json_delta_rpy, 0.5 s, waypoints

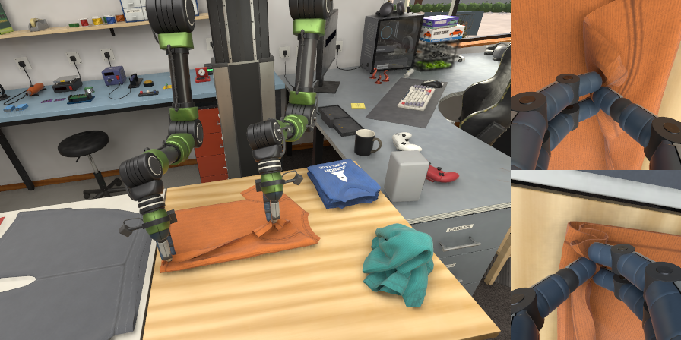R 571 -308 40, 0 0 -100, -97 -25 0, 0, tips 0 -9 145, 12 3 146, -12 4 147. L 519 -14 61, 0 0 -100, 100 -1 0, 0, tips 0 6 145, 12 -4 147, -12 -3 147. Base. Camera 1134 -121 632, -83 9 -55, 15 99 -7

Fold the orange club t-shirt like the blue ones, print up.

{"right": {"position": {"x": 24.3, "y": -0.3, "z": 4.8}, "thumb": {"thumb_x": 0.0, "thumb_y": 25.6, "thumb_z": -14.9}, "index": {"index_x": 0.0, "index_y": -20.3, "index_z": -11.4}, "middle": {"middle_x": 0.0, "middle_y": -21.8, "middle_z": -11.8}}, "left": {"position": {"x": 56.5, "y": -0.2, "z": 32.3}, "rotation": {"roll": 0.1, "pitch": 0.0, "yaw": 0.0}, "thumb": {"thumb_x": 0.0, "thumb_y": -25.4, "thumb_z": -15.8}, "index": {"index_x": 0.0, "index_y": 22.5, "index_z": -12.6}, "middle": {"middle_x": 0.0, "middle_y": 21.7, "middle_z": -12.3}}, "base": {"forward": 0.0, "left": -0.1, "turn_left": 0.0}}
